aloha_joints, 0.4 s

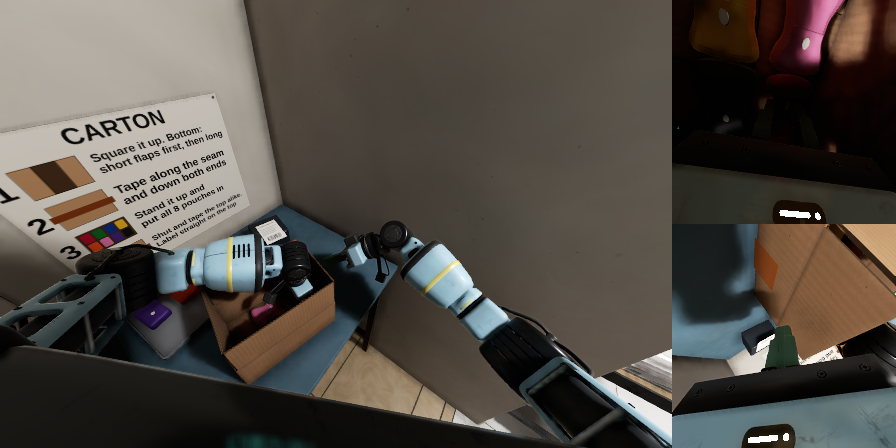R joints 56 7 -51 66 86 -63 -30, 500 94 144, -4 83 -55, -87 24 43, 0. L joints 70 34 -91 94 52 -81 23, 453 195 33, 17 17 -97, 67 71 24, 27. Torso joints 517. Base. Head 9 41. Camera 95 13 649, 74 11 -66, 15 -99 0
[1.224, 0.591, -1.597, 1.649, 0.911, -1.408, 0.410, 0.24, 0.970, 0.119, -0.890, 1.157, 1.505, -1.092, -0.524, 0.00, 0.517, 0.000, 0.000, 0.000, 0.149, 0.721]

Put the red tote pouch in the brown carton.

[1.222, 0.588, -1.598, 1.645, 0.907, -1.406, 0.410, 0.24, 0.969, 0.119, -0.890, 1.156, 1.505, -1.093, -0.525, 0.00, 0.517, 0.000, 0.000, 0.000, 0.152, 0.723]
